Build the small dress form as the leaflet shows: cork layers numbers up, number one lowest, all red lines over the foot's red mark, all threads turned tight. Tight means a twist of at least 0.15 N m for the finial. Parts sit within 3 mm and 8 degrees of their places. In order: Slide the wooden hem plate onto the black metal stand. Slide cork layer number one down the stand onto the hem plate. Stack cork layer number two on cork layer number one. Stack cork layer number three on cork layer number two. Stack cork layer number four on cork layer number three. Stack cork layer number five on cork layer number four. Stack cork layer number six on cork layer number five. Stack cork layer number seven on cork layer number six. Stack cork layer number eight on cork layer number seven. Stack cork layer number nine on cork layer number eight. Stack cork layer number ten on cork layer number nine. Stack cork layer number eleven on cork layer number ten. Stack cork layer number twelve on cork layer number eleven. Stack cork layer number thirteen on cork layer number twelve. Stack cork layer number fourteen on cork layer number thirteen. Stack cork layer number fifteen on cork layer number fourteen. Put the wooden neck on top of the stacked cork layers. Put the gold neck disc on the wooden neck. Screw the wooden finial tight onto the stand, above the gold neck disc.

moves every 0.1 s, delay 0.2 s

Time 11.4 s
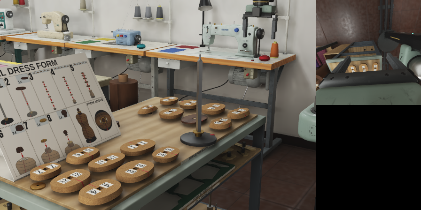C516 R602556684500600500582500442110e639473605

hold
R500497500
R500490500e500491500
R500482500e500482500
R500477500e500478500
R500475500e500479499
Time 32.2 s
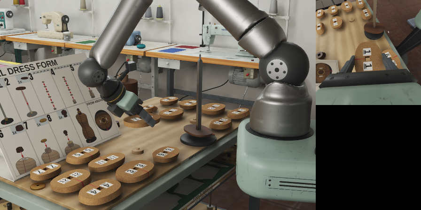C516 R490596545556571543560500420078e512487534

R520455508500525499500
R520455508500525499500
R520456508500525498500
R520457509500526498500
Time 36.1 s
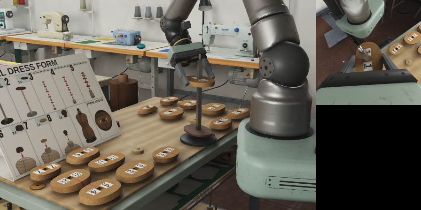C516 R532577564536570438409510459078e549472549

R500542500
R500540500
R500536500
R500530500
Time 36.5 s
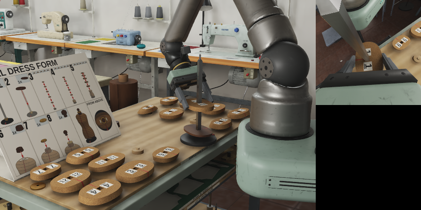C516 R531595564536570438409510459078e544481559

R499522500
R500515500
R500509500
R500506500
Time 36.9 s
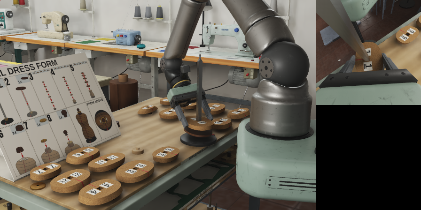C516 R531609564536570438409510459078e540490566

hold
R500500500500500500513
hold
hold
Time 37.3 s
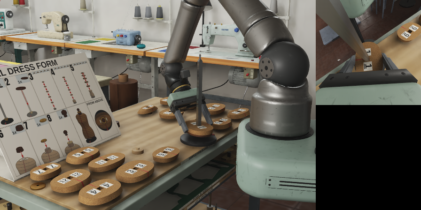C516 R531612564536570439409510459078e539492567

hold
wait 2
R498495505
R496490509
R495486513
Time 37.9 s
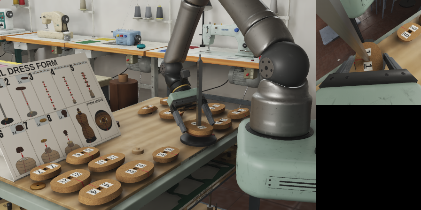C516 R531612564536570439409510459091e539492567

R494485518500501500500
R497487527500505500500
R502490536500509501500
R511495544499514502500
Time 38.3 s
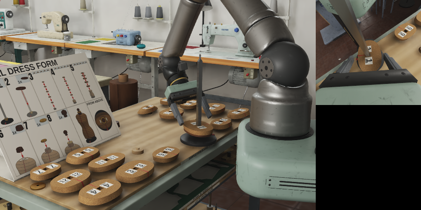C516 R529606570535571439409510459091e540490566

R517499549499518502500e526518524
R520501551499520502500
R520501551500521502500
R520501551500521502500
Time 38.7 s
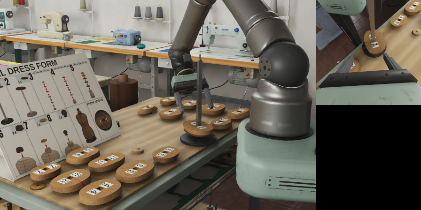C516 R533603589521571432403508478091e548495574

R521501552500520502500
R521501552501520502500
R520501552501521502500
R519501552501521502500
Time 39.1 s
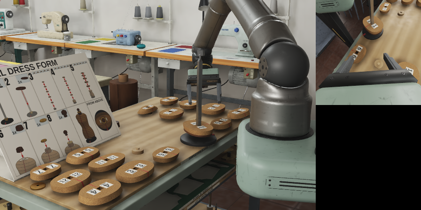C516 R541603612497570429401505510091e559507584

R519502550501519502500
R516502542501516502500
R512504533501513502500
R507506521500509501500
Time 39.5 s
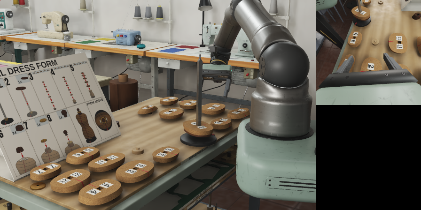C516 R550604635474571435408502539091e570523592

R504507511500505500500
R501505504
hold
R499501500
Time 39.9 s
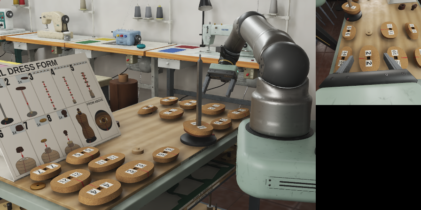C516 R554606645463571439414500552091e575536595

hold
hold
R500500500
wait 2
R498504497
R496509494
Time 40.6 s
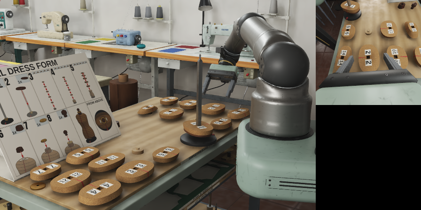C516 R554606645463571440415500552091e575537595

R494517492
R494522491
R496521493
R498517497
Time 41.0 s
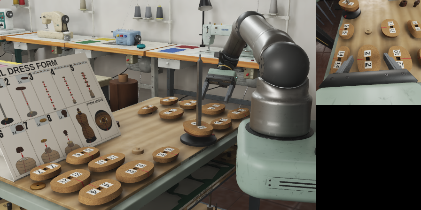C516 R552612642463571439414500552091e574535595

R500513500
R500508500
R500503500
R500501500500500500483
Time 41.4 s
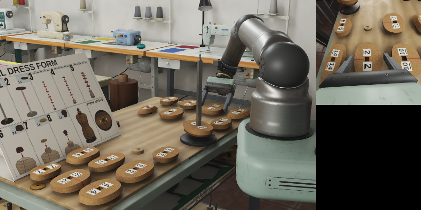C516 R551619641463571439414500552091e574538595

hold
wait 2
R500499500500500500492
R500494500
R500486500
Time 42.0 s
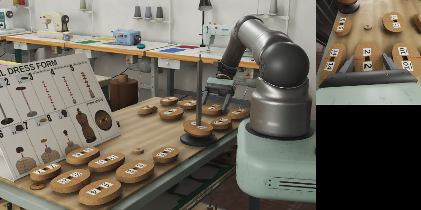C516 R551619641463571439415500552081e574539595

R499475498
R498465493500498500500
R495457483499494501500
R491453474498491501500
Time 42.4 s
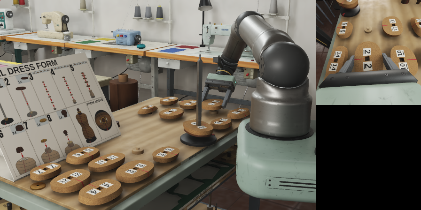C516 R551613641463571440415500552080e573534594

R489453467498489501500e492449481
R488453464498488501500e492450478
R488454463498487500500e490454476
R487455462498487500500
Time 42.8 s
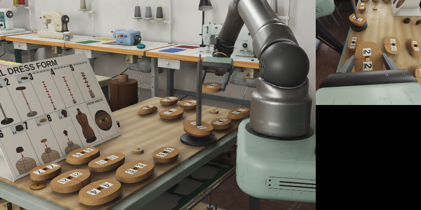C516 R548594630470570435409500541080e571513588

R487455462498487501500
R488455462497487501500
R487456461497487500500
R487457460498487500500
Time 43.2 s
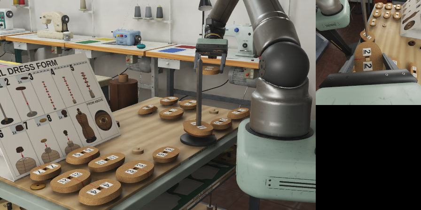C516 R543574614482568429403499524080e567493576

R487459459499486500500
R487461458498485500500
R486466456499485500500
R486472454500484500500
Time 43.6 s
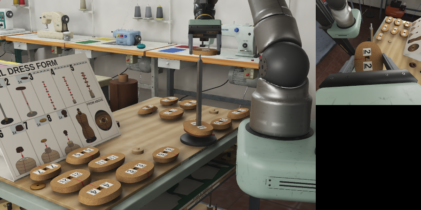C516 R537555596497566425400500504080e563478562

R489484456501483500500
R491496460502483500500
R494508469503484501500
R496515478504486501500
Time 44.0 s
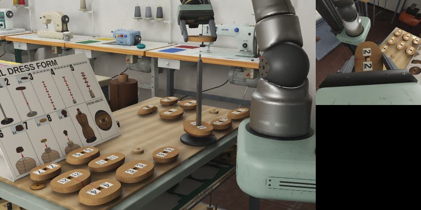C516 R532544576515567427402500480080e560467546

R498514487503491501500
R499510493502495501500
R500505497
R500502500500499500500
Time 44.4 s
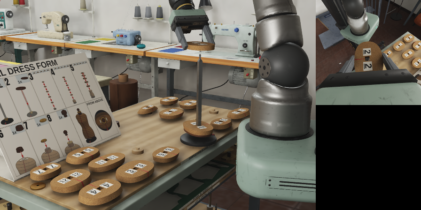C516 R531548566528570435408500460080e559464539

hold
hold
hold
R501504498
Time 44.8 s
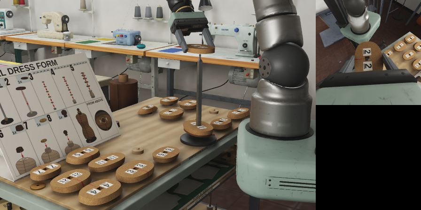C516 R531550565529571436409500458080e559464538

R502508497500500499500
R502512498
R501515500
R500516500e501504509
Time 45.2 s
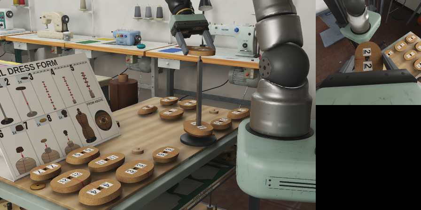C516 R531552564530570436409501458080e559464539

R500517500
R500523500
R499530500
R500537500
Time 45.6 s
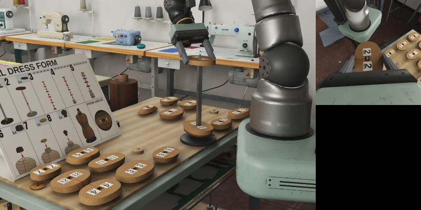C516 R531560564530570436409501458080e558466542

R500543500
R500545500501500500500
R500545500
R500545500
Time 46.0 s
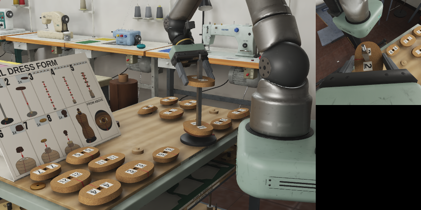C516 R531577564530570435409501458080e554472550

R500545500
R500541500e493523523
R500535500
R500526501
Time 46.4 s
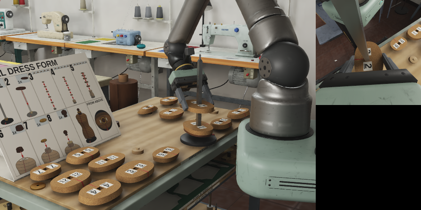C516 R531597564530570436409501458080e549481561

R499518500
R500511500
R500507500
hold
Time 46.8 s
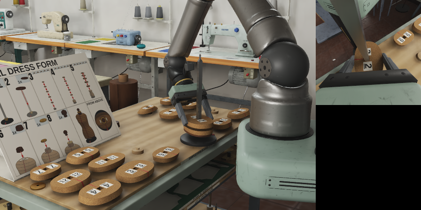C516 R531608564530571436409501458080e546489567

R500502500500500500513
hold
hold
hold
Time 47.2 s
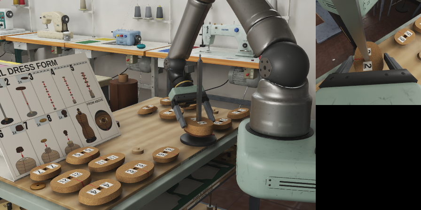C516 R531609564530570436409501458093e546490568

hold
hold
R498496504
R496491508
R495487512
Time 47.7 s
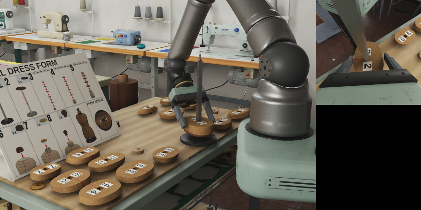C516 R531609564530570436409501458093e546490568

R494484515
R492484519
R491487520
R493491516
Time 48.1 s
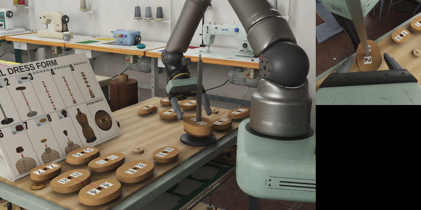C516 R529602570530571436409501458093e546489567

R496494510
R498497504
hold
hold
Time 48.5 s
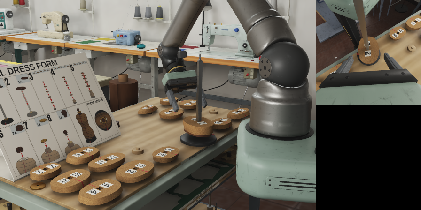C516 R526599576530571436409501458093e546489568

R500500500
B500500501
B500500509
B500500522
B500500538
B500500551
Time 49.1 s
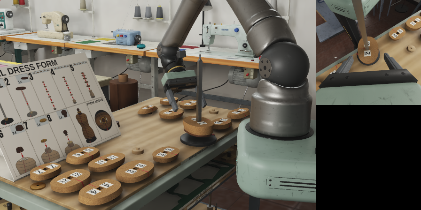C516 R525599576531570436410501457093e545489567

B500500561
B500500568
B500500570
B500500567
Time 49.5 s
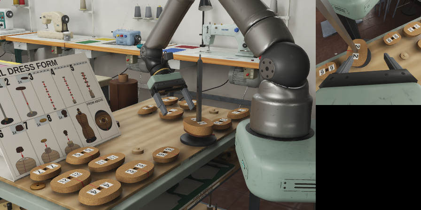C516 R514599566540570441417501445093e536489561

B500500561
B500500552
B500500540
B500500524
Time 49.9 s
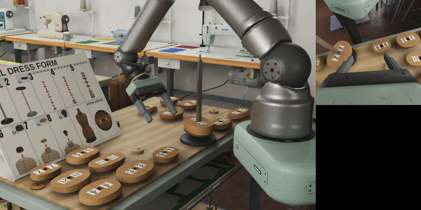C516 R502599550551570451430501429093e524489549

B500500509
hold
hold
hold
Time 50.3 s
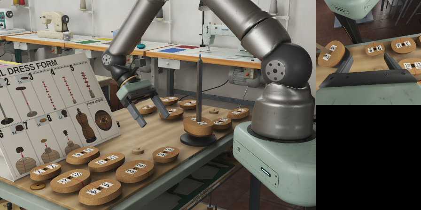C516 R498599543555570455436501423093e520489544

hold
R499499496500503500500
R498499491500508500500
R496500484500515500500
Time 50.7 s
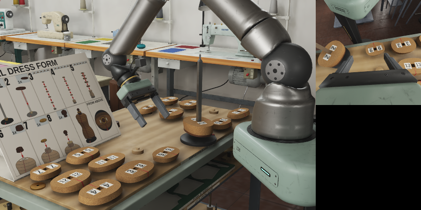C516 R498599543555570455436501423093e520489544

R494502477500522500500
R492504471500528500500
R491504468500532501500
R491504467500533501500
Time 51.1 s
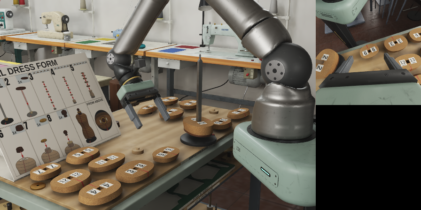C516 R496599537544571444421501439093e522487544

R490504468500533501497
R489504469500533501500
R489504469500533501500
R490504470499533500500
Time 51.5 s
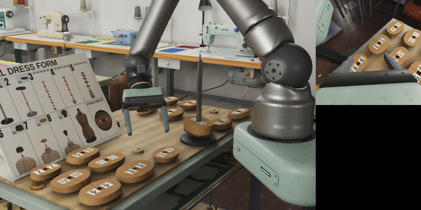C516 R492601522512571431401501483091e528482543

R491504473499532500500e518493504
R492505478500527501500e516496507
R495506482501521501500e511500509
R497507488500514500500
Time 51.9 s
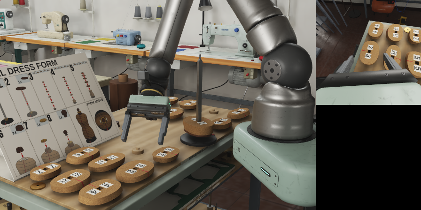C516 R488603509478570433405501532090e535478543

R499507495500507500500
R499505498500503500500
hold
hold
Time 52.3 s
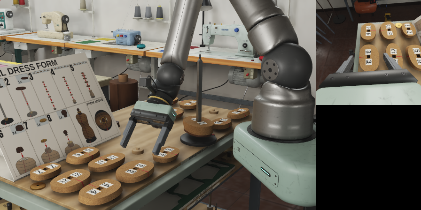C516 R487606504463571440415500553090e537479547

hold
hold
R498504497
R496509494
R493517491
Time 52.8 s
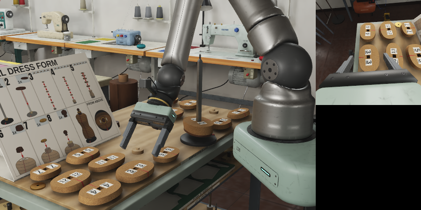C516 R486606503462571440415500553090e537479547

R493522491
R495521494
R498517497
R500513499
